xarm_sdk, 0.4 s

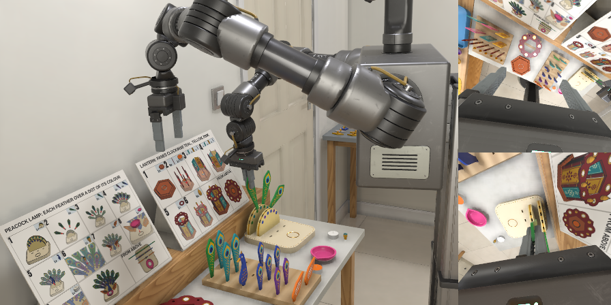R 496 -321 963, -6 -15 -99, 94 -34 0, 4. L 584 112 1245, 0 0 -100, 0 -100 0, 110. Base. Camera 100 1225 1571, 27 -92 -29, -96 -27 -6
right.set_servo_cartesian([495.9, -321.2, 963.1, -179.9, 9.4, 69.8])
right.set_gripper_position(31)
left.set_servo_cartesian([584.1, 112.0, 1244.8, -180.0, 0.0, 0.0])
left.set_gripper_position(850)
base.move(0.0, 0.0, 0.0)

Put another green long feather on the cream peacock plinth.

right.set_servo_cartesian([498.5, -330.7, 966.3, -180.0, 9.8, 69.3])
right.set_gripper_position(0)
left.set_servo_cartesian([584.2, 113.0, 1244.8, -180.0, 0.0, 0.0])
